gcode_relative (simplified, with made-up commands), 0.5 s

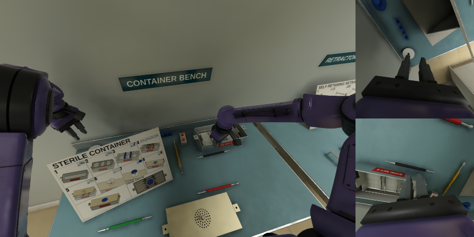R 493 -244 953, 1 0 -100, -54 84 0, 14. L 518 388 1080, 0 0 -100, -87 49 0, 26. Base. Camera 130 -7 1538, 69 -6 -72, -9 -100 0

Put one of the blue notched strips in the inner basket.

T2 G91 G1 X23.2 Y-39.1 Z-94.4 A-0.1 B0.2 C20.9 S26.0
